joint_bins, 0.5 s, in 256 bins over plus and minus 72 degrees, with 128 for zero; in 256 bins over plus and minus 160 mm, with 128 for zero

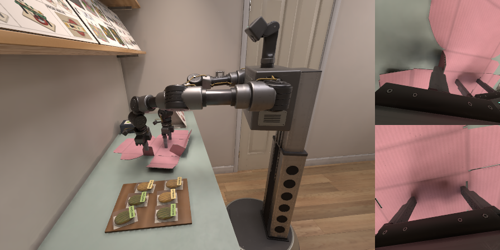R joints 90 -7 -119 52 -66 17 -30, 612 -35 15, 1 0 -100, 5 -100 0, 110. L joints 92 9 -115 44 -62 31 -47, 683 147 66, 1 -28 -96, 2 -96 28, 0. Torso joints 755. Base. Camera 277 968 552, 18 -91 -37, -98 -17 -5

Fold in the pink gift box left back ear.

128 128 128 128 128 128 128 255 121 119 130 117 136 131 131 0 128 128 128 128
